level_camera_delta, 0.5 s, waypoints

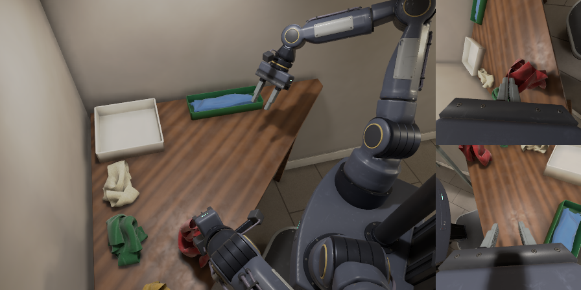R 172 708 743, -37 82 -44, -72 5 70, 44. L -4 705 314, -26 74 62, 48 66 -58, 2. Base. Camera 889, 3 78 62, 100 -4 0

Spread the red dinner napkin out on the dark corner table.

R500500500 L492406551507495470502 B500500500
